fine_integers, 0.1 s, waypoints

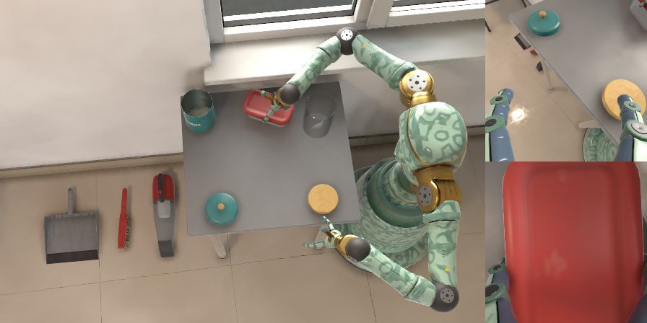R 490 -259 55, 38 -17 -91, -42 -91 -1, 83, tips 0 -49 96, 0 59 90. L 398 212 177, 56 -50 -66, -66 -75 1, 83, tips 0 50 96, 0 -49 97. Camera 588 570 1839, 0 -34 -94, -100 8 -3
49015,-25914,5524,29234,-6398,6309,8320,0,-4925,9579,0,5921,8963,39803,21150,17736,24554,-9216,11055,8320,0,4966,9636,0,-4935,9670

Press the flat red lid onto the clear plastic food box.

49010,-25994,5538,29228,-6407,6227,8063,0,-3518,9985,0,3532,9890,39794,21078,17776,24561,-9224,11046,8320,0,4966,9636,0,-4936,9670
